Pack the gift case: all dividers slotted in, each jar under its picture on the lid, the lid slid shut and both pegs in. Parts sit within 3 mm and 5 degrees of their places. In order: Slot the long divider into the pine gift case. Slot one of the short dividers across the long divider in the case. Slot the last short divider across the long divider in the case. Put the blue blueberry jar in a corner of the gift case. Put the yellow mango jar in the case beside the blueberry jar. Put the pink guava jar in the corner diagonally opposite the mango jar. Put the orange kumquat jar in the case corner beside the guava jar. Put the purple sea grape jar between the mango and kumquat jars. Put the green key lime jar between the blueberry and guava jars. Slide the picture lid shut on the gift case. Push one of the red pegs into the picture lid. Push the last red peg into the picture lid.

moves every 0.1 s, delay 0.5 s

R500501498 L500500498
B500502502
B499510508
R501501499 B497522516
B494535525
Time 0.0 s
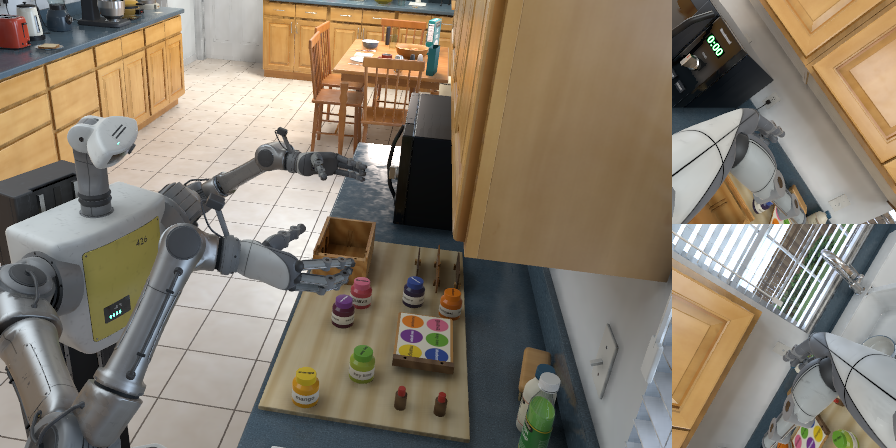C526 R503630484571503570567524430104t509490633i525612635m507613635r489613631e418680409 L514656634553499415415495448104t509510633i525388635m506387635r489387631e402707686

B491546533
L499502509 B489555539
B488561542
B488563544
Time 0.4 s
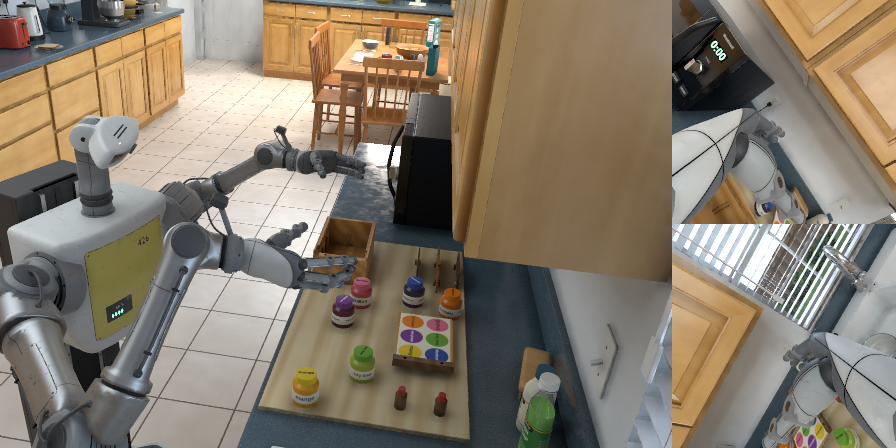C526 R504631488570503571568525431104t509490633i525612635m507613635r489613631e420680412 L513655638554499416416495446104t509510633i525388635m506387635r489387631e401708688

B488562544
B489560543
B490556540
B491548534
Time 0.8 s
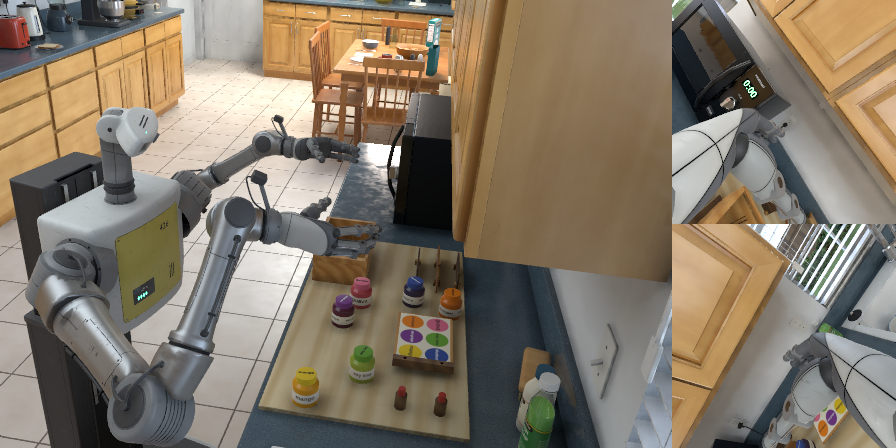C526 R516631522563503578575524439104t509490633i525612635m507613635r489613631e439679435 L510656673562499422422495438104t509510633i525388635m506387635r489387631e393709706

B493538527
B495528520
B497516512
hold
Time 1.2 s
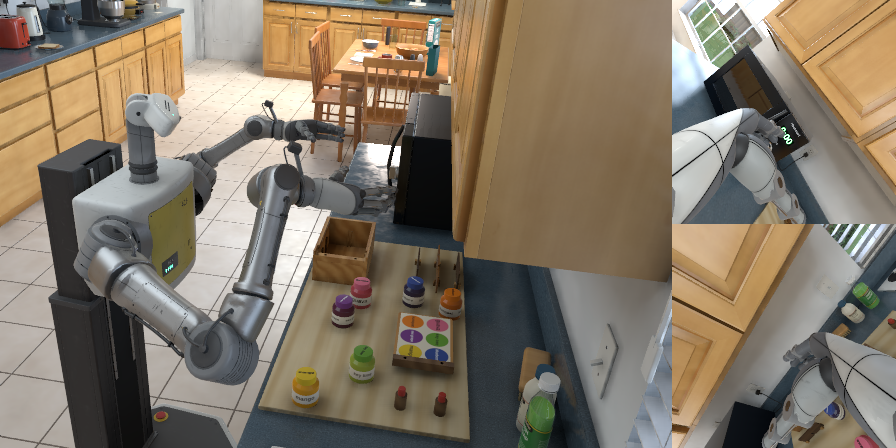C526 R526631567552503585582524448104t509490633i525612635m507613635r489613631e460679470 L501656715572499430430495429104t509510633i525388635m506387635r489387631e380709734

hold
hold
hold
hold
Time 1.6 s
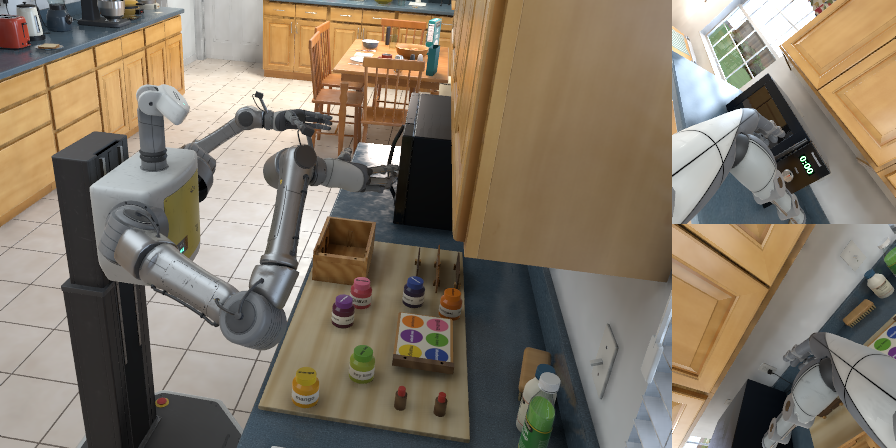C526 R529631593546503589586524455104t509490633i525612635m507613635r489613631e471679494 L492656739577499436436494424104t509510633i525388635m506387635r489387631e370708751

hold
hold
hold
hold
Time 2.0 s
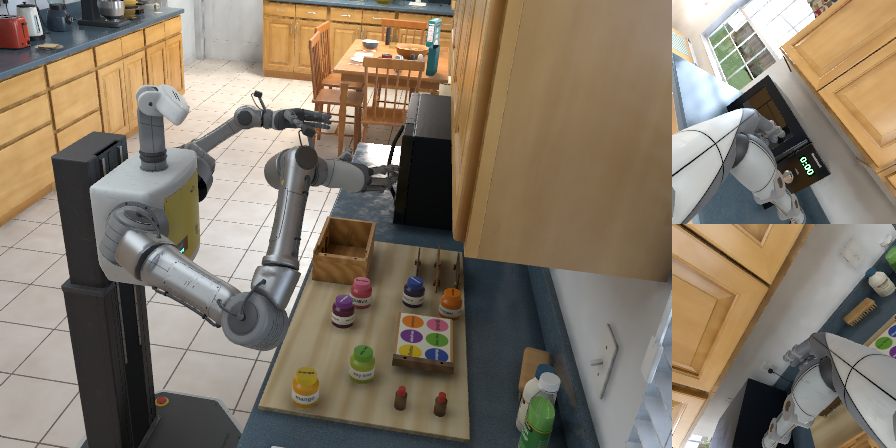C526 R529631592546503589586524455104t509490633i525612635m507613635r489613631e472679496 L492656738577499436436495423104t509510633i525388635m506387635r489387631e369709752

hold
hold
Li499500500m500505500r500501500
Li496500500m499530495r499519501
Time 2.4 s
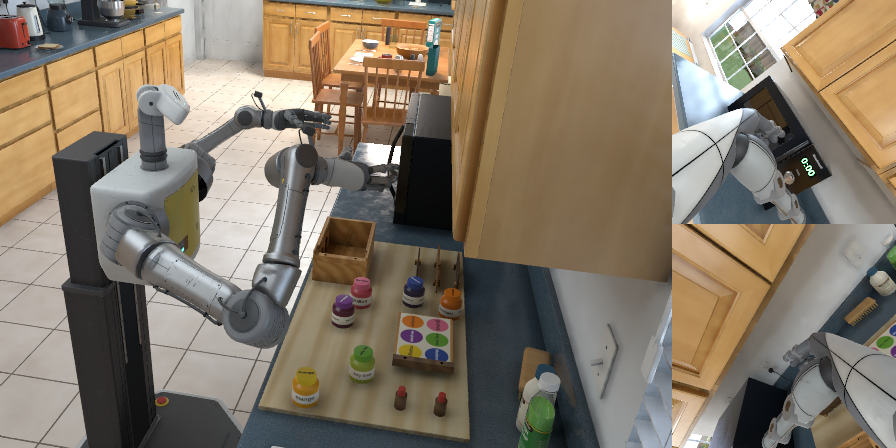C526 R529631593546503589586524455104t509490633i525612635m507613635r489613631e472679496 L492656739577499436436495423104t509510633i525388635m506387635r489387631e369709752

Li494500500m499557473r499551488
Li493500500m500553455r500565456
Lm501529455r501544447
Lr502515461
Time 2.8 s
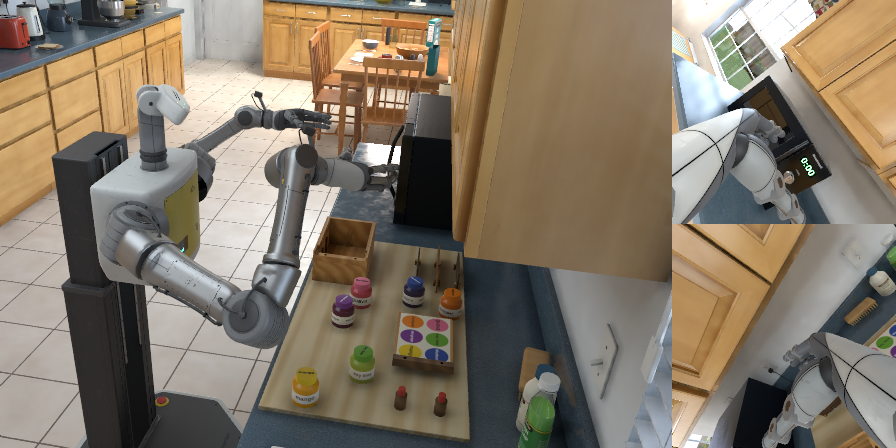C526 R529631593546503589586524455104t509490633i525612635m507613635r489613631e472679496 L492656739577499436436495423104t509510633i525388635m506388635r489387631e369709752

hold
Lm500501497r501500493
Lr500499495
hold
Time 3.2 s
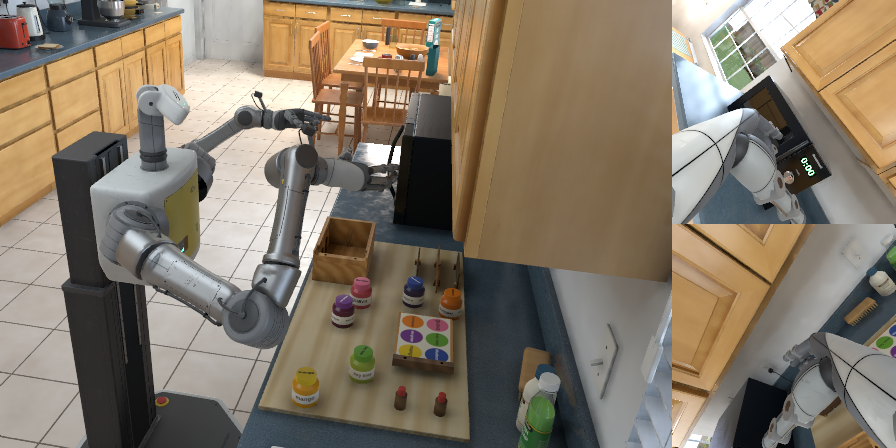C526 R529631593546503589586524455104t509490633i525612635m507613635r489613631e472679496 L492656739577499436436495423075t509510633i518388635m506449598r488452601e369709752

hold
hold
Ri499500500m500496500
Ri497500500m499475496r499483501
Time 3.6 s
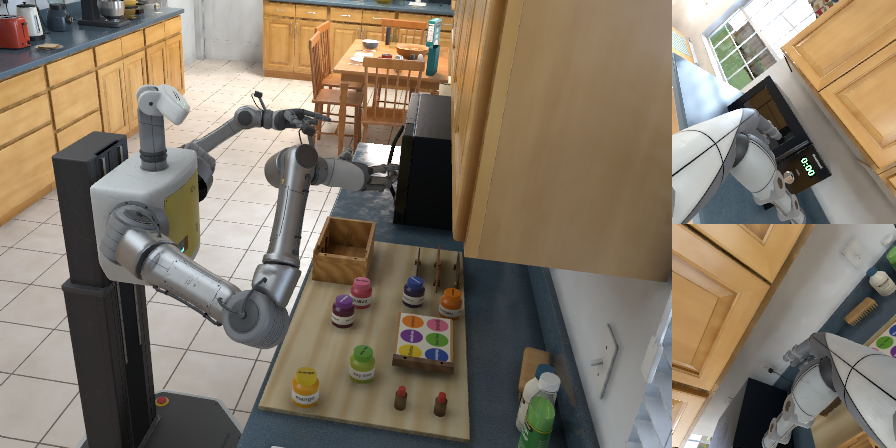C526 R529631593546503589586524455104t509490633i525612635m507613635r489613631e472679496 L492656739577499436436495423073t509510633i516388634m507453581r490457574e369709752

Ri494500500m499446477r499454491
Ri493500499m500445459r500435460
Rm501468455r501454444
Rm501489474r502482455
Rm501497490
Rm500499494r500500494
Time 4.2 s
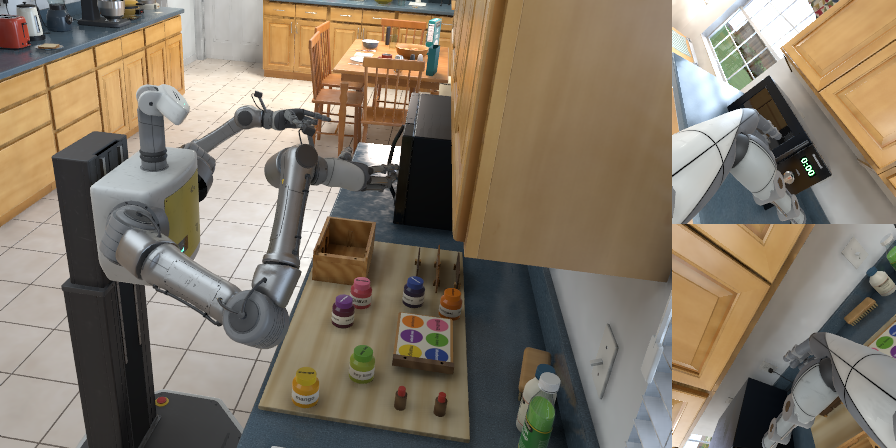C526 R529631593546503589586524455101t509490633i524612635m506603635r488608632e472679496 L492656739577499436436495423073t509510633i516388634m507453581r489456571e369709752

Rr500500498
Rm500500497
hold
hold
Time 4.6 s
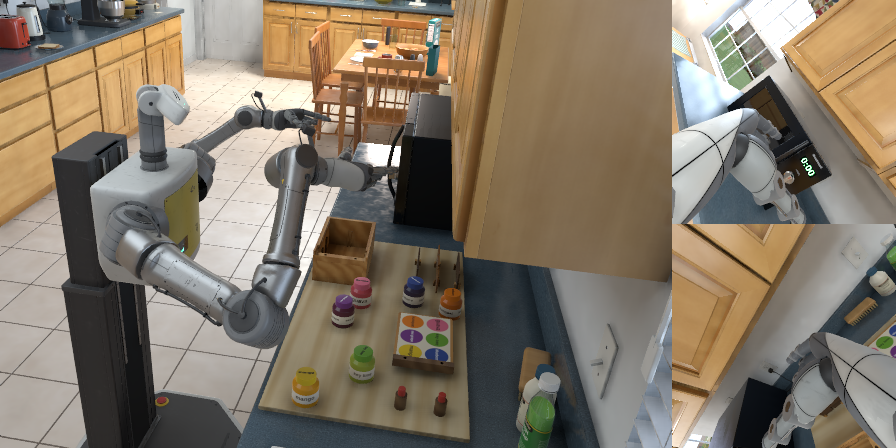C526 R529631593546503589586524455074t509490633i517612634m506548586r489543578e472679496 L492656739577499436436495423073t509510633i516388634m507453581r489456571e369709752

hold
hold
hold
hold
hold
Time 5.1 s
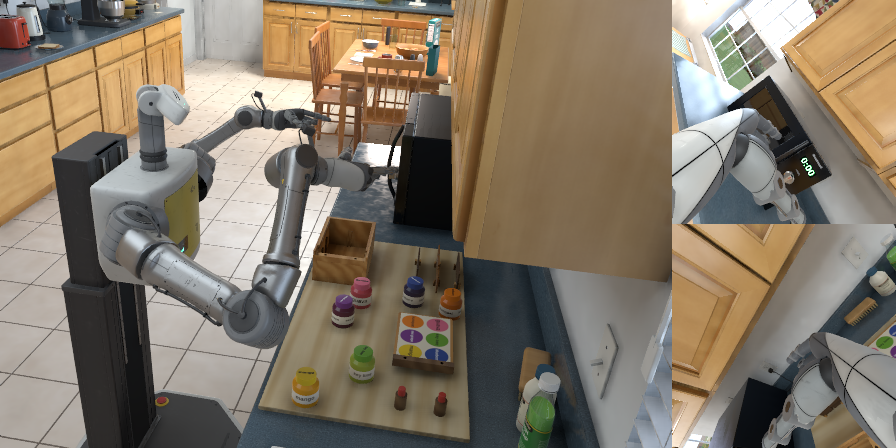C526 R529631593546503589586524455074t509490633i517612634m507547580r489543572e472679496 L492656739577499436436495423073t509510633i516388634m507453581r489456571e369709752

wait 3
R495502491498500501500t500503501i499497501 Lt501497501i500503501
R491504480496500501500t501506501i500490502 Lt501494501i500509502
R486508467494500502500t501509500i500488501 Lt502491500i500512501
R482510458492500503500t502510500i500488500 Lt502490500i500512500
R480512453490500504500t502510500i500490500 Lt502491500i500510500
R480512452489500504500t502510500i500490500e461501468 Lt502490500i500510500
R480513452489500504500t502510500i500489500 Lt502490500i500510500
R480514452490500505500t502510500i500495500 Lt502489500i500510500
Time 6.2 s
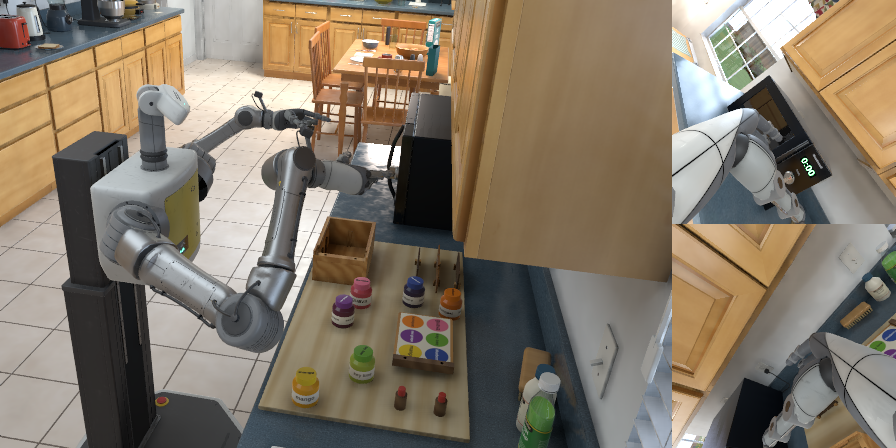C526 R527633588546507589586523454065t509495634i516605636m507547580r489543572e470679493 L492656739577499436436495423065t509505634i516395636m507453581r489456571e369709752

R480513451490500505500t501504500i500496500 Lt502490500i500510500
R480513451489500504500t501503500i500497500 Lt502490500i500511500
R480513451489500504500e455503481 Lt501492500i499511500
R480514452490500504500t500502500 Lt501493500i500508500
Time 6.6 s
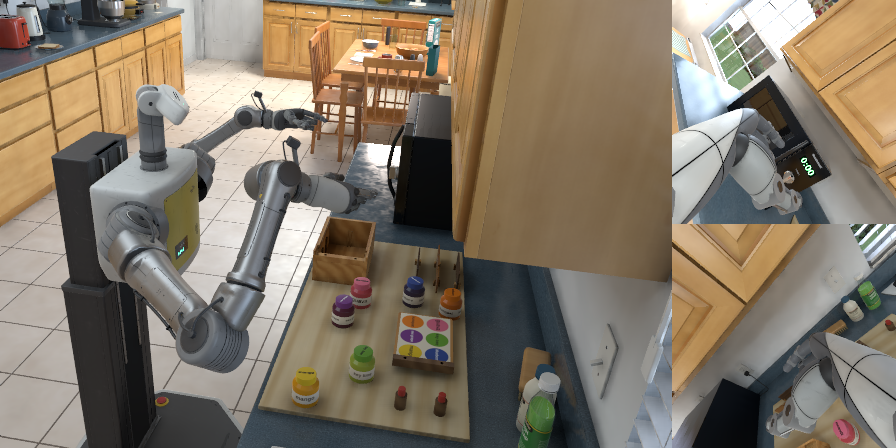C526 R520639568545522586584521450045t512508634i516590635m507547580r489543572e455679478 L492656739577499436436495423045t512492634i517409636m507453581r489456571e369709752

R481514452490500504500t500502500 Lt501492500i500506499
R481514452489501504500t500498500i500499500 Lt501491500i500504499
R481514452489501505500t500506499i501492499m500500499r500500499e461502492 Lt500493499i501511498m500500499r500500499
R480513452489500505500t500501500i499500500m500499500r500500499e467507495 Lt500501500i500500501m500499500r499500500
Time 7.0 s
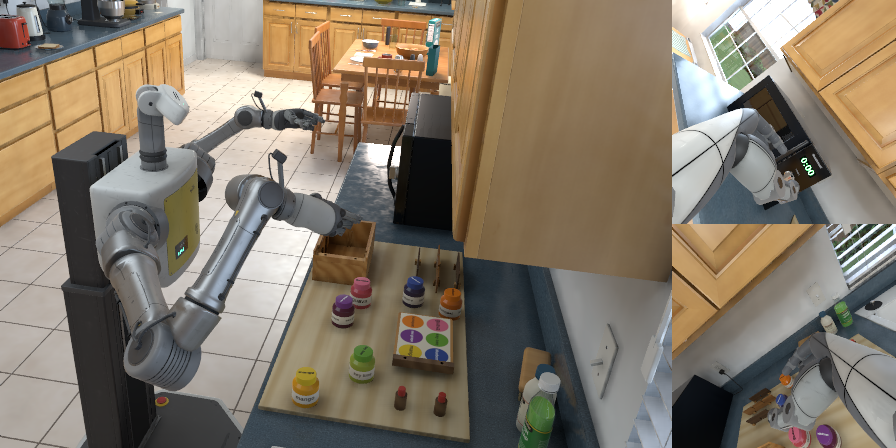C526 R512645547544538581583518447035t513515634i516584635m507547580r489543572e435679467 L492656739577499436436495423025t514479634i517423636m507453581r489456571e369709752

R481514452489500504500t500503500i500499500m500499500e469508497 Lt500500501i500499501r500500501
R481514452489500504500t500499500i500504500m500500501r500500501e470507498 Lt500495499i500504499m500499500r500500501
R481514452489501505500e474506499 Lt502480494i503519493m500500497r500500497
R481514453489501505500t500499500i500502500e477506500 Lt500499500i499498500m500501500r500500499
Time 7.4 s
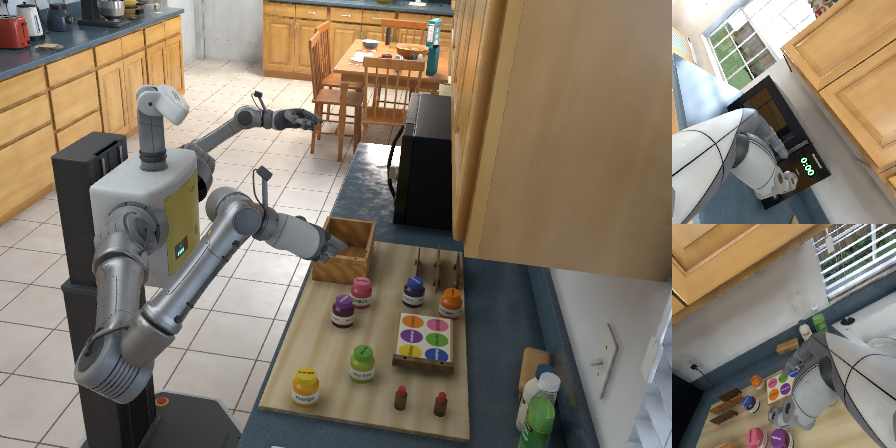C526 R505652527542552574582514444033t513516634i516583635m507547580r489543571e417680460 L492656739577499436436495423011t515470634i517430635m507453581r489456571e369709752

R481515453489501504500 Lr500500501
R481515452490501504500 Lm500500501
R480515452490501505500 Lr500500501
R480514453489500505500
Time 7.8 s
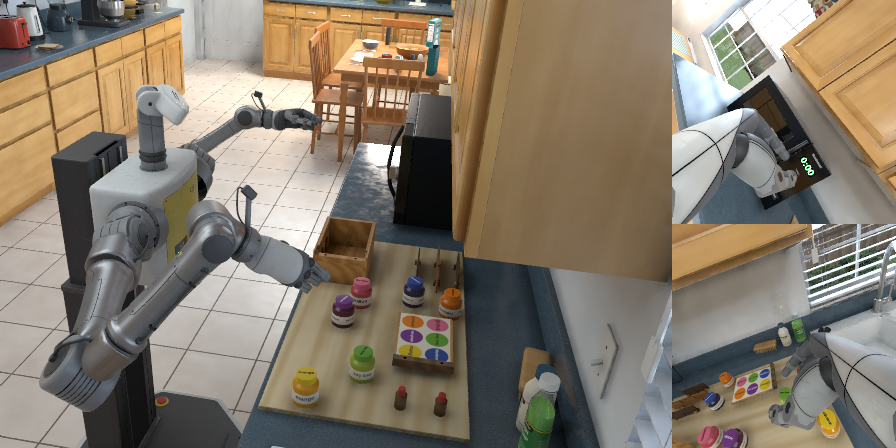C526 R497658506539565565581510442030t513518634i517582635m507547580r489543571e403683458 L492656739577499436436495423005t516466633i517436634m507452580r489456572e369709752

R482514455489500504500
R484513459491501504500
R488509471494501503500
R493505484496501502500
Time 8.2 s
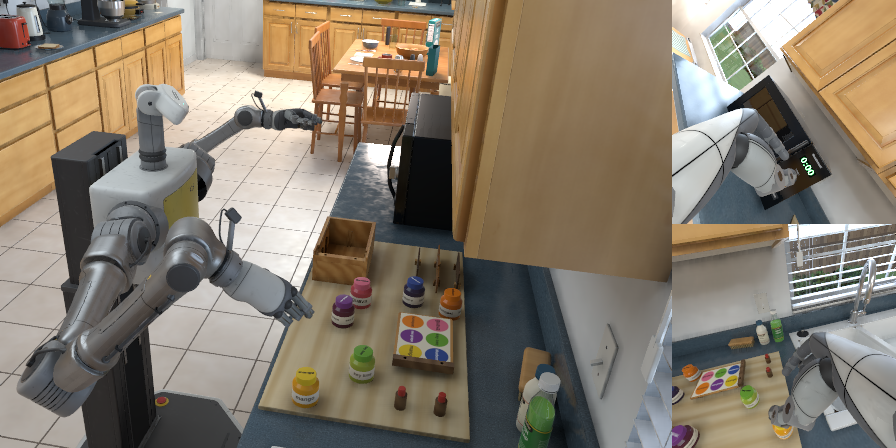C526 R490665485535576554580505440031t513518634i517583635m507547581r489543572e393687458 L492656739577499436436495423008t516467634i516432635m507453580r489456572e369709752

R496503491497501501500
R497502493
R497501495498500500500
R498500498499500500500
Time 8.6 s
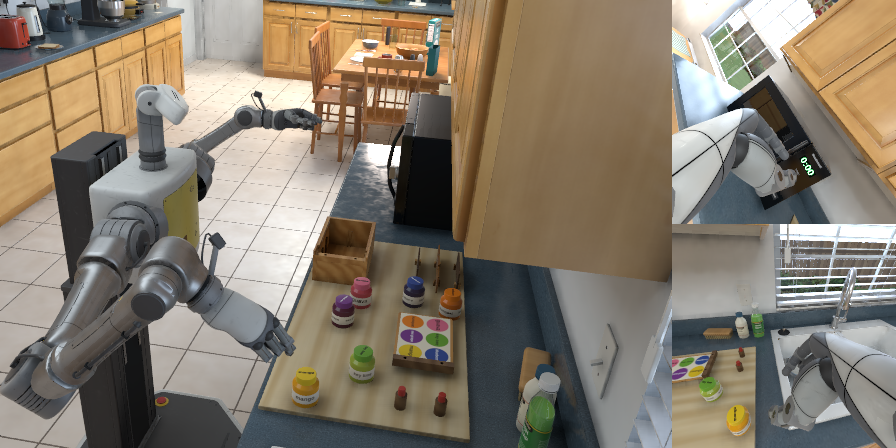C526 R483671467531584544580501440031t513518634i517583635m507547581r489543572e386689459 L492656739577499436436495423008t516467634i516432635m507453580r489456572e369709752

hold
hold
hold
hold
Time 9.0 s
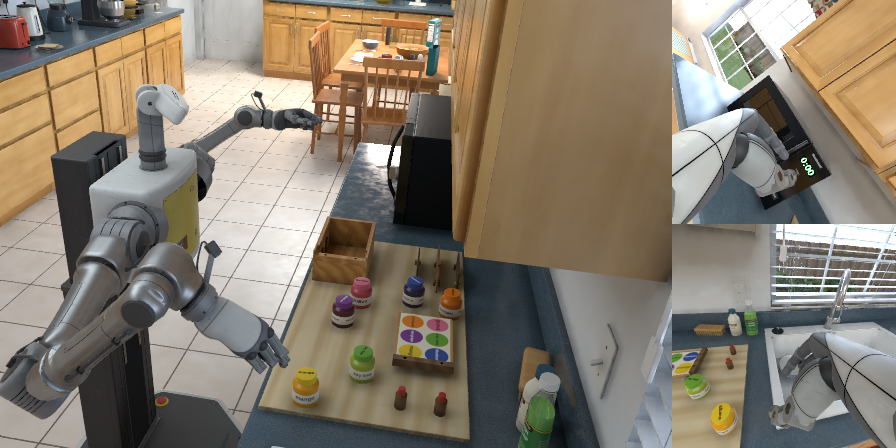C526 R482672463531586540580500439031t513518634i517583635m507547581r489543572e384689459 L492656739577499436436495423008t516467634i516432635m507453580r489456572e369709752

R499499501 L498499501
R499498501
hold
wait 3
L501499499500501500500
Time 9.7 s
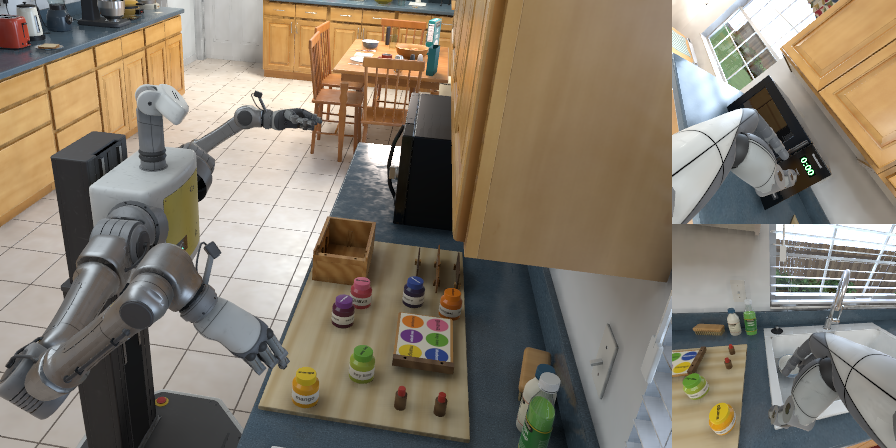C526 R481672462530587540580500439031t513518634i517583635m507547581r489543572e384689459 L492656739577499436436495423008t516467634i516432635m507453580r489456572e369709752

L504499496499502500500
L507499492498504499500
L510498489497506499500
L513497485497508499500e524508506
L516496481497509499500e530509506
L518495478496510498500
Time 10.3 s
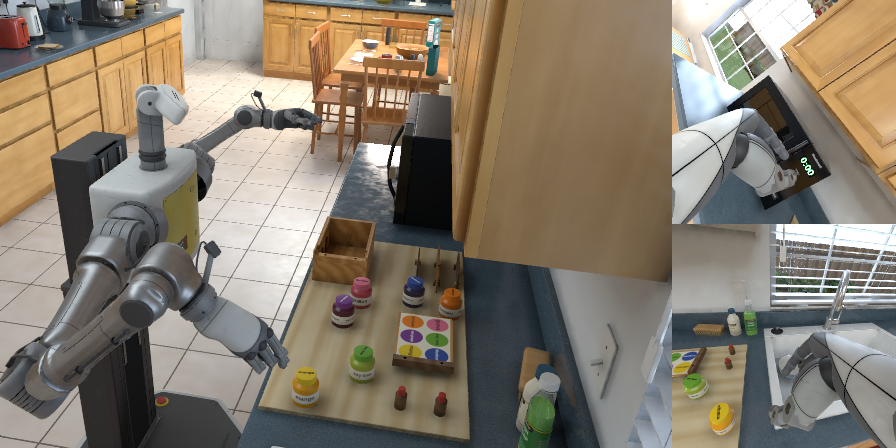C526 R481672463530587540580500439031t513518634i517583635m507547581r489543572e384689459 L492656739576499436436495424008t516467634i516432635m507453580r489456572e369709752

L519493474496512498500
L520492471497513498500e539505506
L521491467497514498500e544504505
L521490464498515499500e547503504
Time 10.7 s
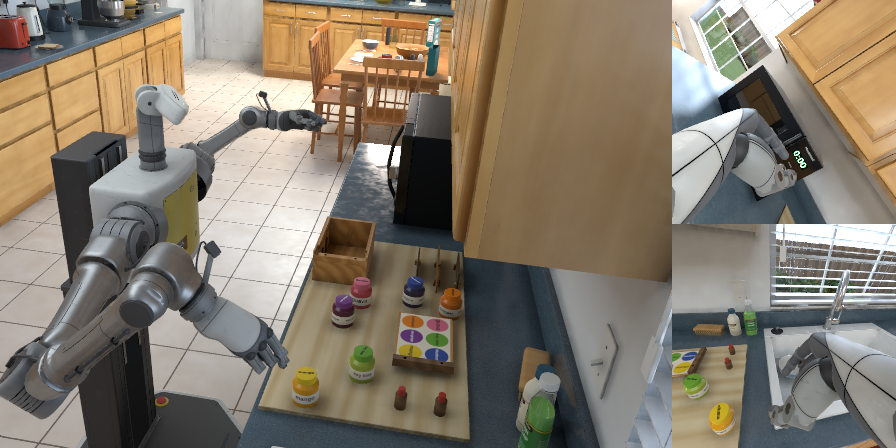C526 R481672463531587540580500439031t513518634i517583635m507547581r489543572e384689459 L496655734571496429429493430008t516467634i516432635m507453580r489456572e376710754

L521489461499515499500e549500502
L520489459500515498500e550499500
L519491456501515498500e551498497
L519493453503515499500e553496495
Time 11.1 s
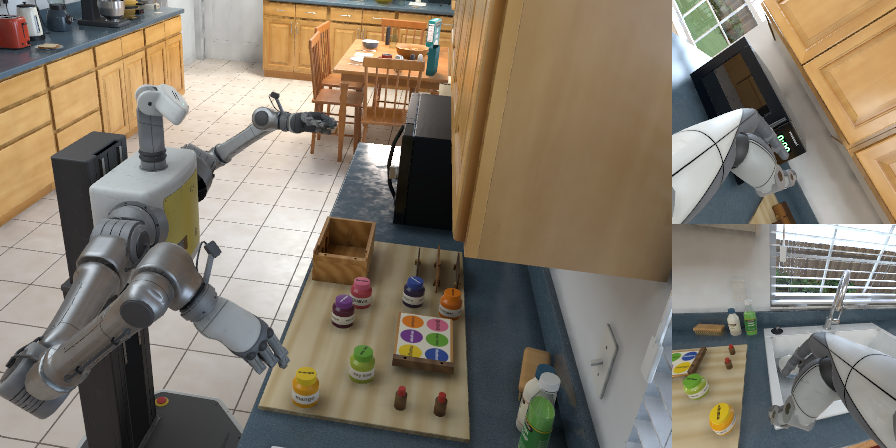C526 R481672463530587540580500439031t513518634i517583635m507547581r489543572e384689459 L505652723558490419418492443008t516467634i516432635m507453580r489456572e391713757

L518496450506514499500e553493493
L516500448508514500500e553492490
L514505446511514500500e552490488
L513508443513514500500e553488485
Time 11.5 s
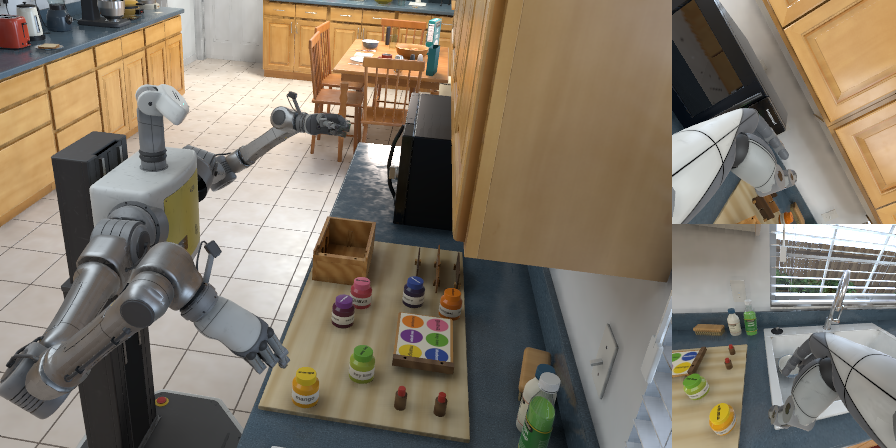C526 R482672463530587540580500439031t513518634i517583635m507547581r489543572e384689459 L514648706538488408407493463008t516467634i516432635m507453580r489456572e412714759

L511512442516513500500e553485482
L508513442518513500500e552481480
L505513443519512500500e549476480
L503513446520511499500e547473478
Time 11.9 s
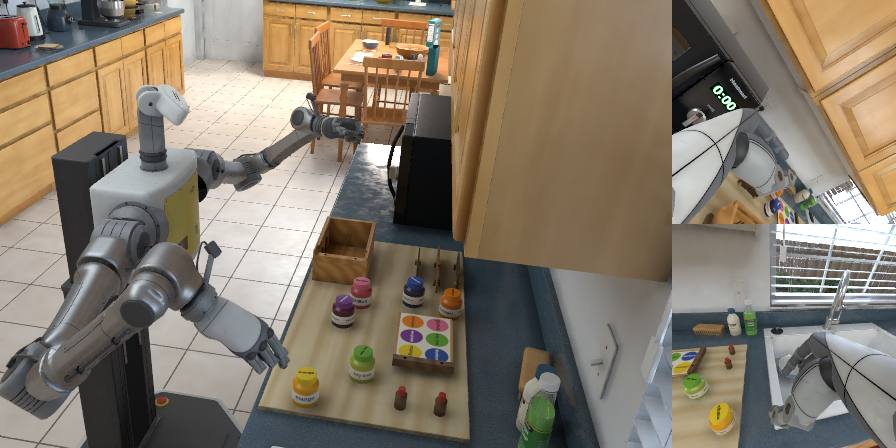C526 R482672463530587540580500439031t513518634i517583635m507547581r489543572e384689459 L522647685517495402402495483008t516467634i516432635m507453580r489456572e434711756

L501512450522511497500e544469478
L499511455523510496500e541466477
L498511460523508496500e537463476
L499510465523507495500e533461476
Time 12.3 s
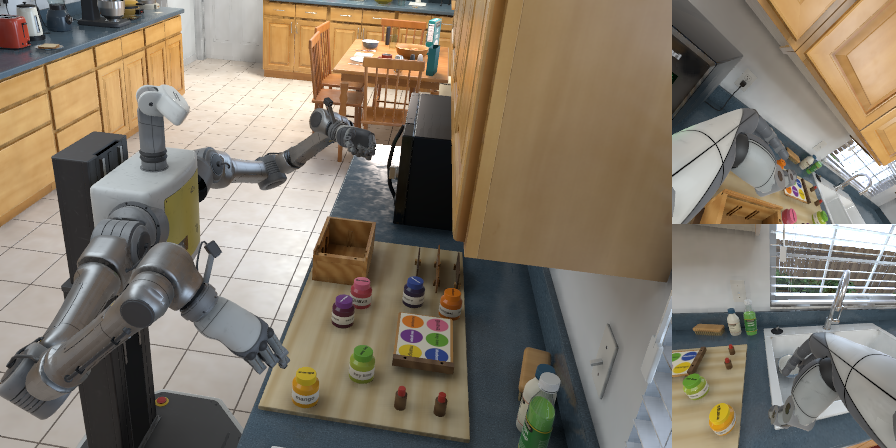C526 R482672463530587540580500439031t513518634i517583635m507547581r489543572e384689459 L527652660496516401400496503008t516467634i516432635m507453580r489456572e457706750

L499508471523506494500e528459478
L499507477524504494500e525458477
L500505482523503493500e521457478
L502502487522502493500e516458480
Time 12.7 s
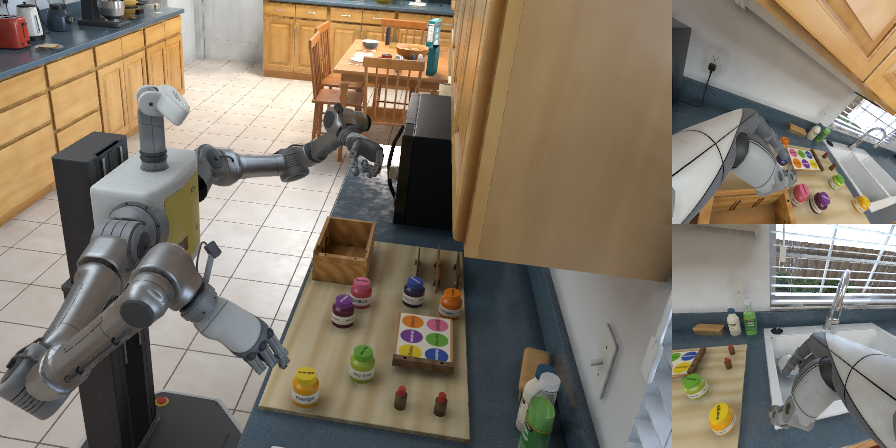C526 R482672462530587540580500439031t513518634i517583635m507547581r489543572e384689459 L528659638481545413402495518008t516467634i516432635m507453580r489456572e475693741

L503500493521501493500e512459481
L503497497520500493500e509461482
L503496500518499493500e506464483
L503495502517498493500e504466484
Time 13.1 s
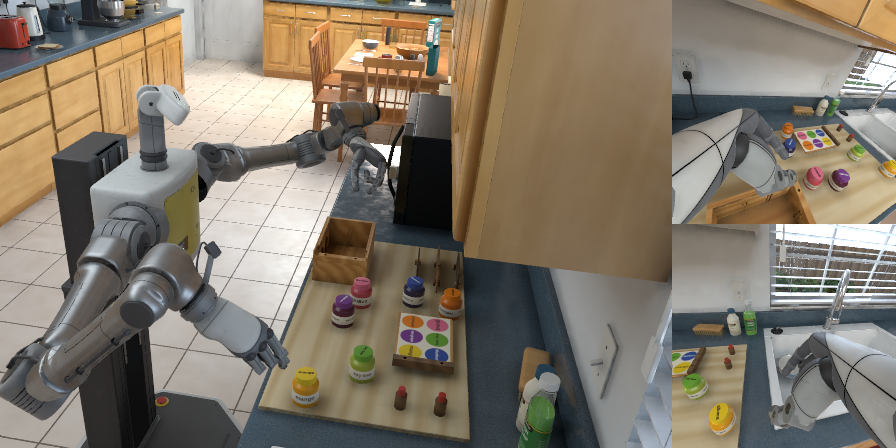C526 R481672462530587540580500439031t513518634i517583635m507547581r489543572e383689459 L528664626478573435403493525008t516467634i516432635m507453580r489456572e488676732

L504493504515498494500e502468485
L504492506514497494500e500471488
L503492507512497495500e499475490
L502492507510498495500e498478491
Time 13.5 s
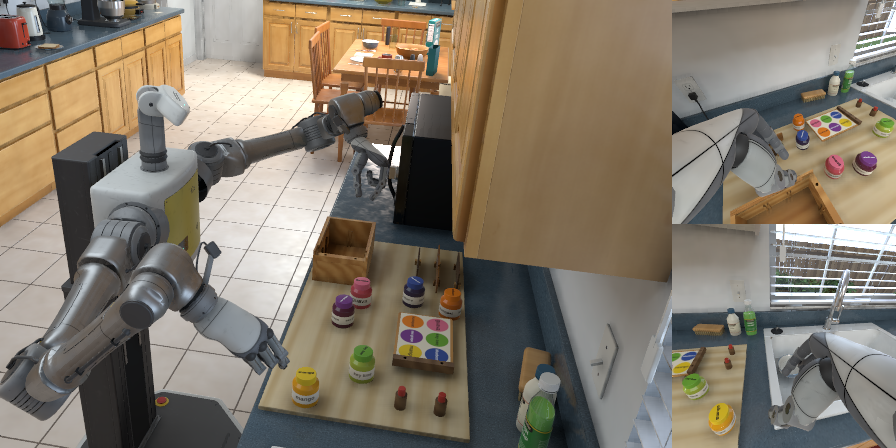C526 R481672462530587540580500439031t513518634i517583635m507547581r489543572e384689459 L530666623484591461403494525008t516467634i516432635m507453580r489456572e493659724

L502492507509498496500e498482492
L502493506507498496500e498485493
L501494505505498497500e499489494
L500495504504498498500e500493496
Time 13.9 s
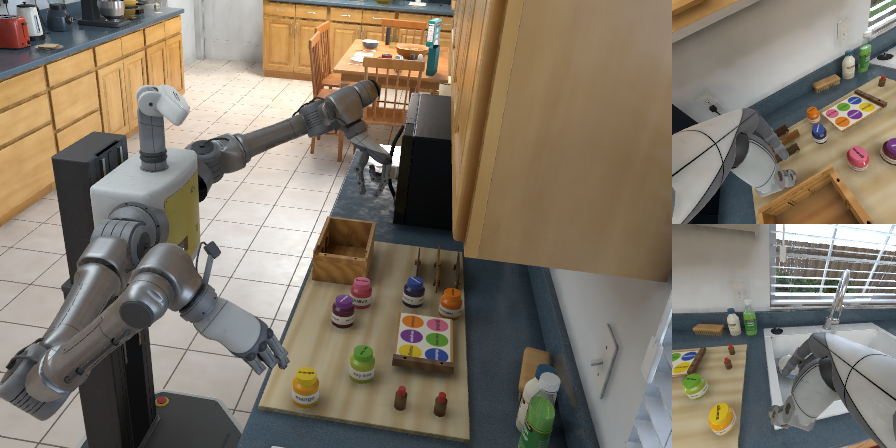C526 R481672462530587540580500439031t513518634i517583635m507547581r489543572e384689459 L532664625492598483402496521008t516467634i516432635m507453580r489456572e494645718

L500497503e500496497
hold
hold
hold
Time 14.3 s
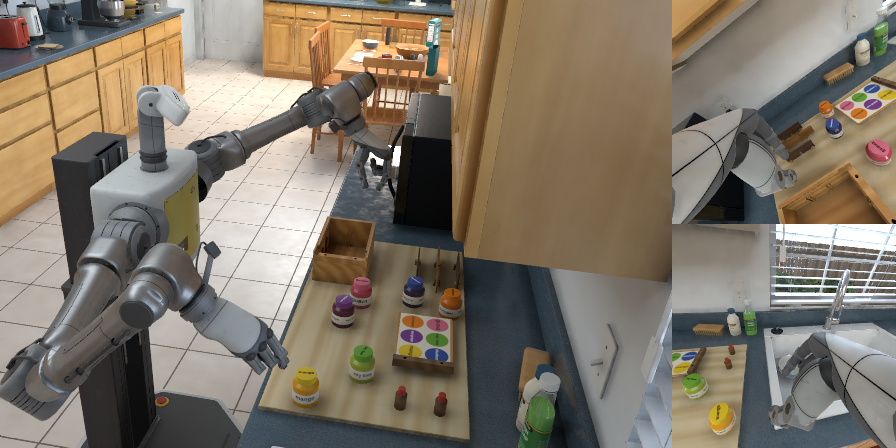C526 R481672462530587540580500439031t513518634i517583635m507547581r489543572e384689459 L534661628498600497402499518008t516467634i516432635m507453580r489456572e493637716

L509508500
L520518498
L531528497
L538534496
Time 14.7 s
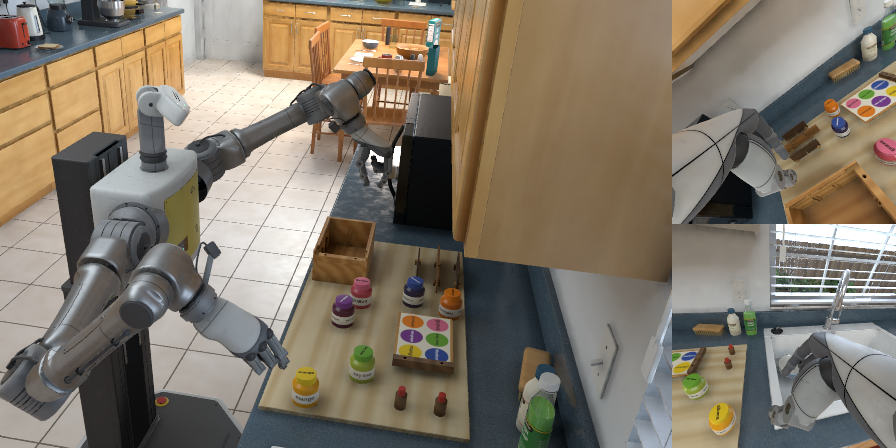C526 R481672462530586540580500439031t513518634i517583635m507547581r489543572e384689459 L535660629500600500401500516008t516467634i516432635m507453580r489456572e493634715

L542537495
L542536495
L541536495
L541537495
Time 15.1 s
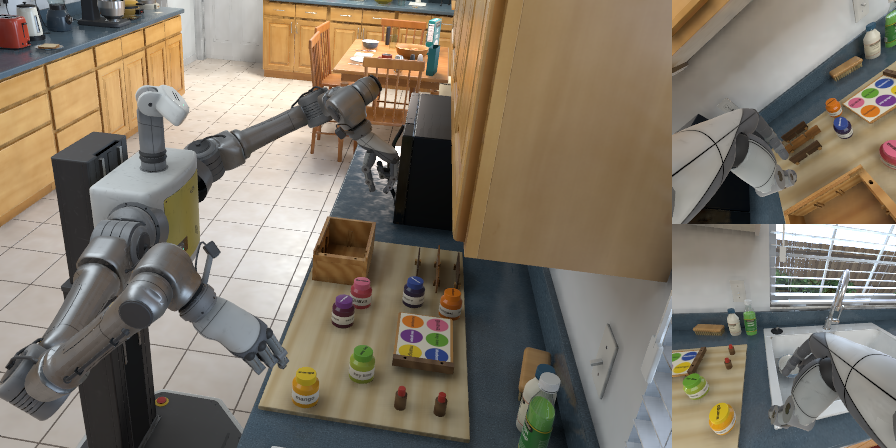C526 R481672462531586540580500439031t513518634i517583635m507547581r489543572e384689459 L540665628500600500401500516008t516467634i516432635m507453580r489456572e494636714

L541536495
L541537495
L538536496
L532534497
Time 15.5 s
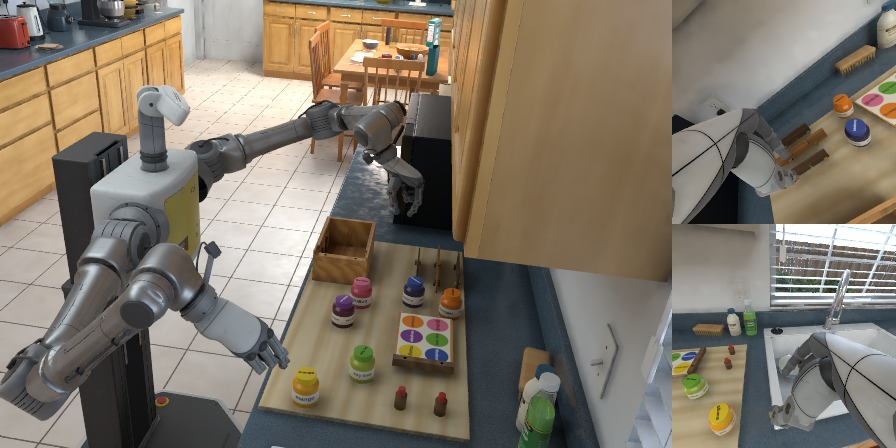C526 R482672462531587540580500439031t513518634i517583635m507547581r489543572e384689459 L558680626499600501401499516008t516467634i516432635m507453580r489456572e499645710

L521532498
L511529500
L504526501
L500521501
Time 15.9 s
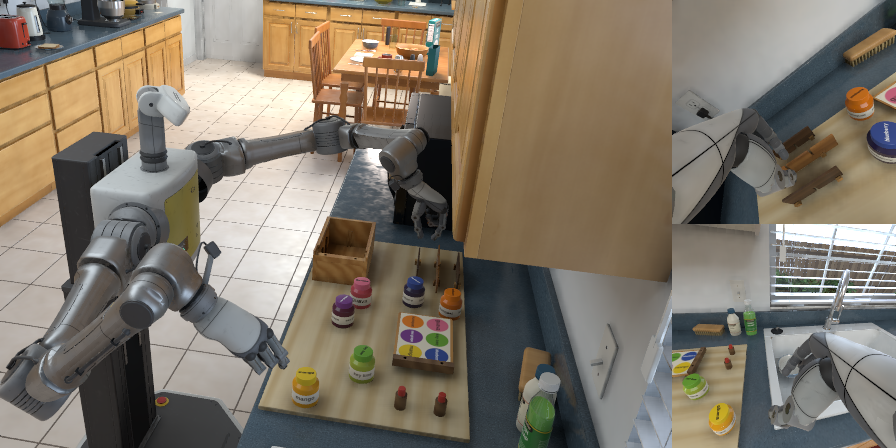C526 R481672462531587540580500439031t513518634i517583635m507547581r489543572e384689459 L576696624499600501401499516008t516467634i516432635m507453580r489456572e504654702

L499513501
L499504501
hold
Lt500498500i500501500
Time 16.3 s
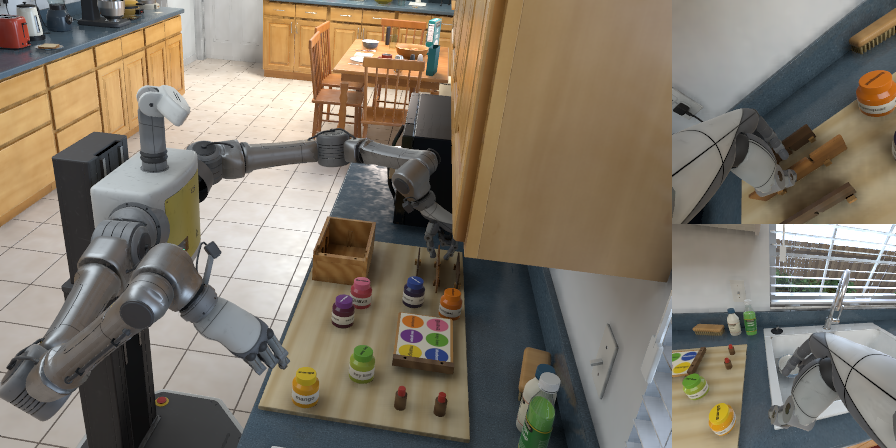C526 R481672462530586540580500439031t513518634i517583635m507547581r489543572e384689459 L584709623499600501401499516008t516467634i516432635m507453580r489456572e507662697

Lt501495500i501504500
hold
Lt500496500i500504500
Lt501496500i500504500
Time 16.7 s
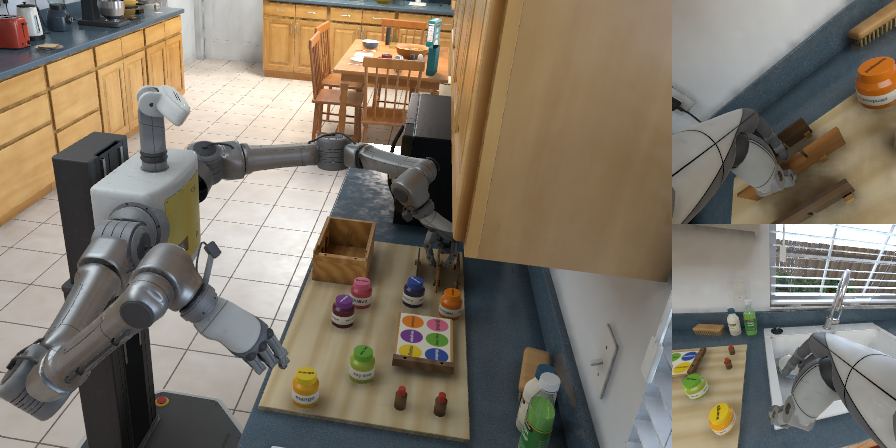C526 R481672462530586540580500439031t513518634i517583635m507547581r489543572e384689459 L584714623500600500401500516008t516467634i516432635m507453580r489456572e507665698

Li500504500
Lt501496500i501504500
Lt501496500i501504500
Li500504500
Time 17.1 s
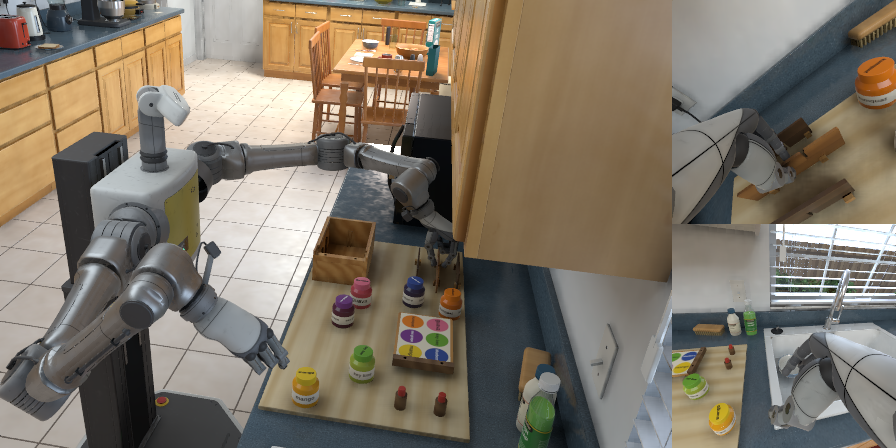C526 R481672462530586540580500439031t513518634i517583635m507547581r489543572e384689459 L584714623500600500401500516002t516463634i517436635m507453580r489456572e507665698

Lt501494498i501507498r500500499
Lt502479491i504521490m500500497r500500497
Lt504466482i507533480r500500497
L499497501t505463479i508535478m500500496r500500497
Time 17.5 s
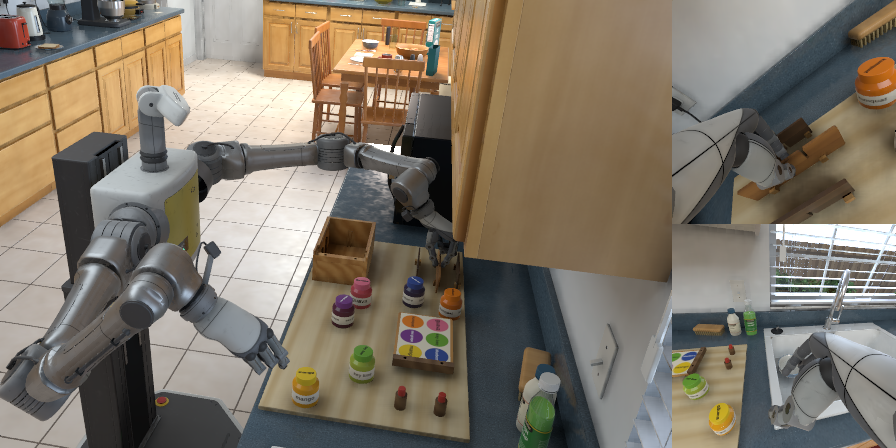C526 R481672462530586540580500439031t513518634i517583635m507547581r489543572e384689459 L584714623500600500401500516000t517459634i518440636m507453580r489456572e507665698

L499489501t505464480i508536478m500500497r500500497
L499479501t505464480m500500497r500500497
L499470501t504464480m500500497r500500497
L497465502t504464480m500500497r500499497
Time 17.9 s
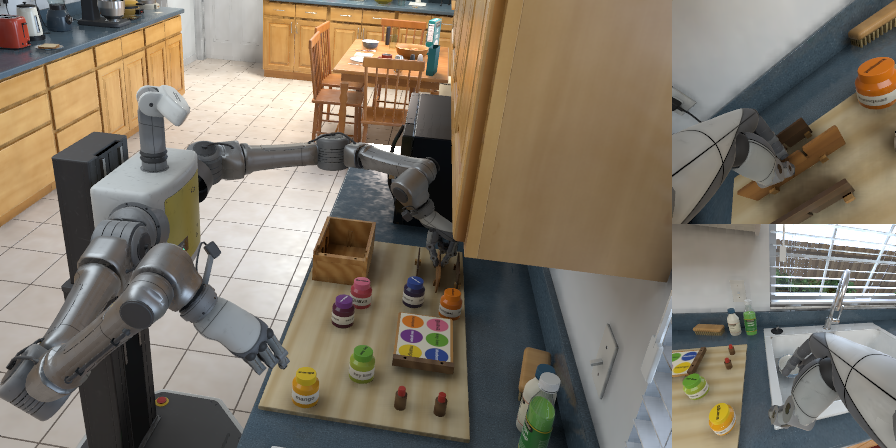C526 R481672462530586540580500439031t513518634i517583635m507547581r489543572e384689459 L584714623500600500401500516000t517457634i518442635m507453578r489456570e507665698

L486463504t504464480m500500497r500499497
L472464506499500499500t504464480m500500497r500499497
L459472508499500498500t504464480m500500497
L451481510t504464480m500499497r500499498
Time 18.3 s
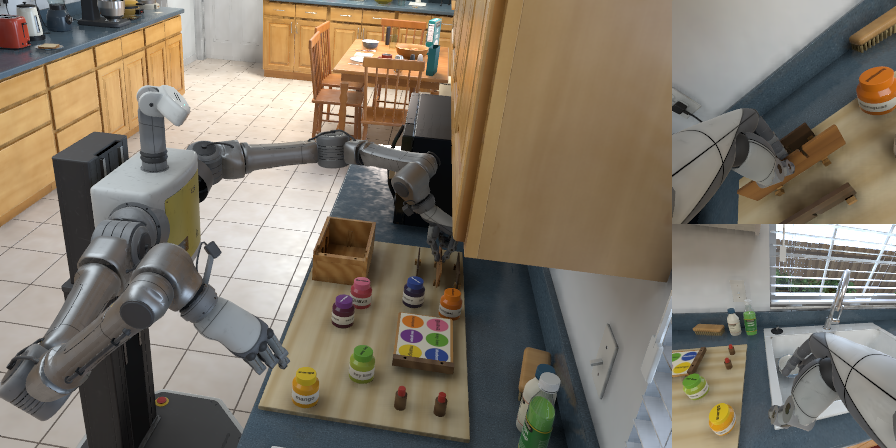C526 R481672462530586540580500439031t513518634i517583635m507547581r489543572e384689459 L584708623500600500401500516000t518456633i518442635m507453574r489456566e507663697

L448487510500500499500t504464480
L447489510500500499500t504464480r500498499
L447491510500500499500t504464480
L446493511t504464480
